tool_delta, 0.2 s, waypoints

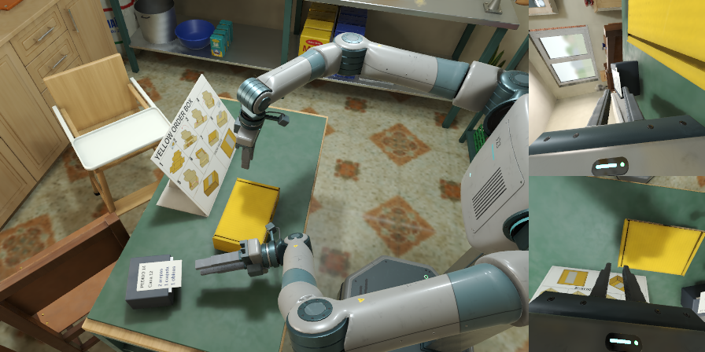R -34 829 705, -9 100 3, -27 0 -96, 28. L -144 893 385, -97 21 -11, 21 98 3, 29. Base. Camera 1004, 2 79 61, 100 -2 0

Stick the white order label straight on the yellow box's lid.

R500500500 L501500521
